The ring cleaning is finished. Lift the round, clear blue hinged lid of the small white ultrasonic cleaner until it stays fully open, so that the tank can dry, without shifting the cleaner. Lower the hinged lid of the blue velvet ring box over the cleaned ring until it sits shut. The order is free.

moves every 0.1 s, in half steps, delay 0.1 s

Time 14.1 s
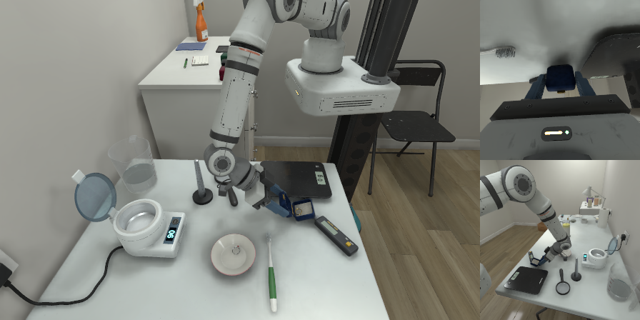C539 R528632361572569497504500600059e517513404

hold
R500500500500500500497
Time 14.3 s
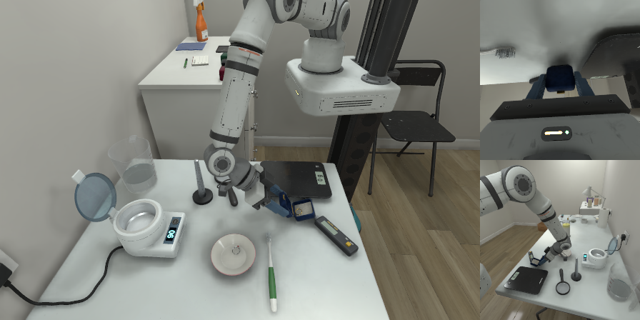C539 R528632361572569497504500600056e517513404

hold
hold
R500500500500500500496
R500500500500500500509
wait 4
R490496501
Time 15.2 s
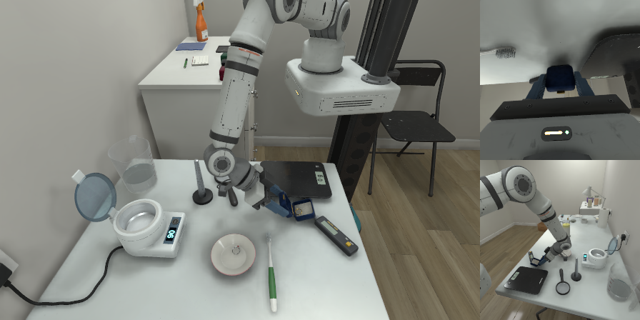C539 R528632360572569497504500600056e517514404

R477492501501500502500
R460488501500500513500
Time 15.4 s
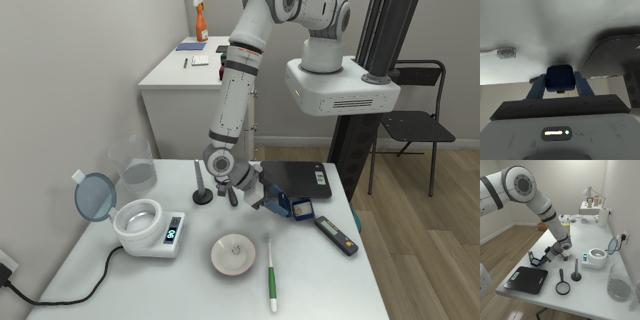C539 R527632361572569497504500600056e516514404

R448486503501500523500
R437488502500500532500
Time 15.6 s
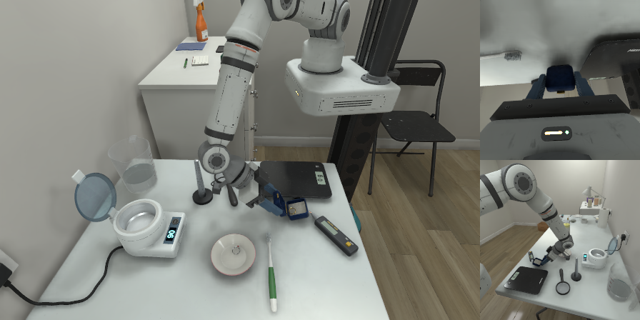C539 R522630361568573497504500600056e516512405

R434492504501500535500
R442496503503500539500
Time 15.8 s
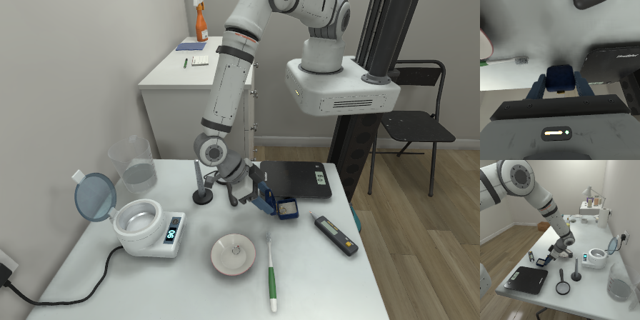C539 R516629361559580497504501600056e516509407

R458498502502500537500
R479500501501500523500
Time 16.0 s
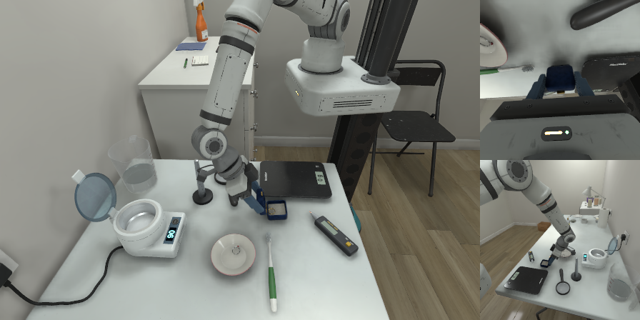C539 R510629361548588498504500600056e516505408

hold
R498502501501500502500
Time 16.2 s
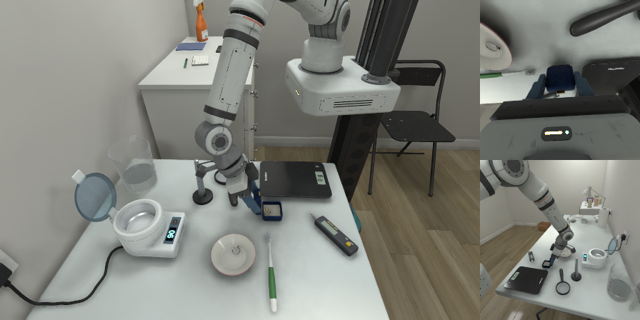C539 R509629361542591498504500600056e518502408

hold
R503498501
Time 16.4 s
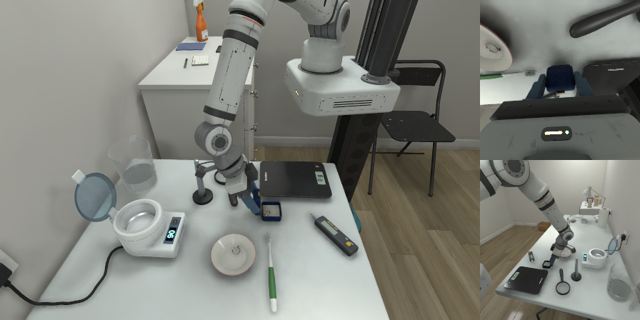C539 R508629361542591498504500600056e518502408

hold
R503498501500500506500
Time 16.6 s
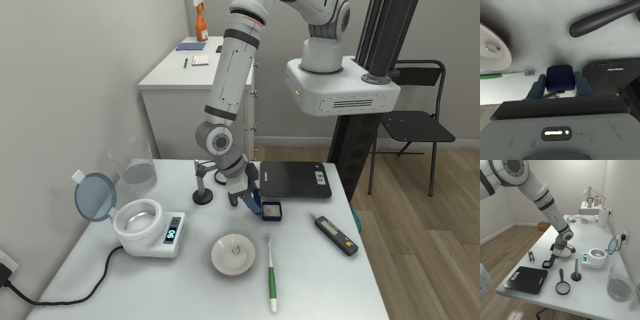C539 R509629361541591498504500600056e518502408

R506498500501500521500
R510496499501500535500
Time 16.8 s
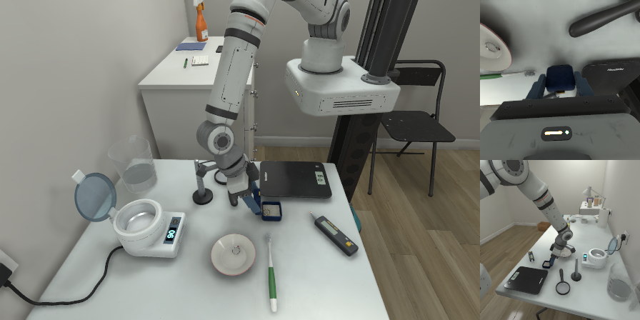C539 R509629362539592498504500600056e519501408

R513496500503500539500
R513498500503500539500
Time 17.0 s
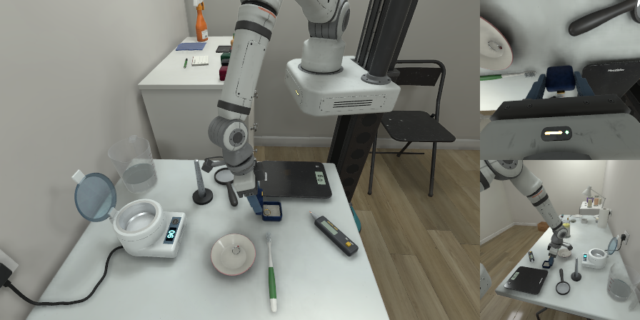C539 R510629361526597499504500600056e523497407

R511498501503500539500
R511500501501500540500
